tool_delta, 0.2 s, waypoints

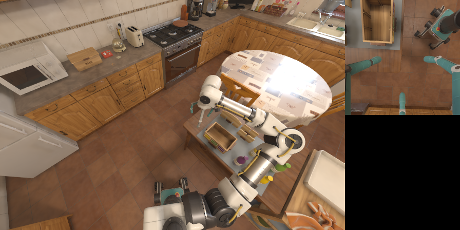R 182 675 414, -1 100 0, -97 -1 -25, 118, tips 0 -65 200, 57 33 200, -57 33 200. Base. Camera 979, 0 84 54, 100 0 0

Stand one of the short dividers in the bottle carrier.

R518431527501500492481t500511500i490495500m510495500 B500500500
